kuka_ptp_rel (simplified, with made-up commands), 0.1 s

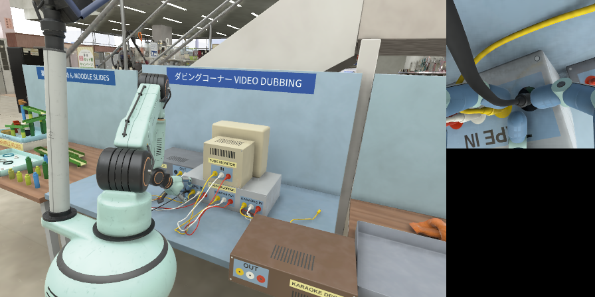R joints -27 46 135 -146 62 141, 457 115 46, 80 -13 -59, 54 59 61, 19, tips 0 -19 132, 17 9 132, -13 4 130. Torso joints 295. Base. Camera -521 -528 622, 87 41 -29, 44 -90 4

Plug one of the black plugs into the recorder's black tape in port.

PTP_REL {A1 -0.22, A2 -1.95, A3 0.35, A4 2.06, A5 -2.56, A6 -1.17}
GRIP(29.9)
SET_middle({middle_x -0.6, middle_y 1.5, middle_z 0.3})
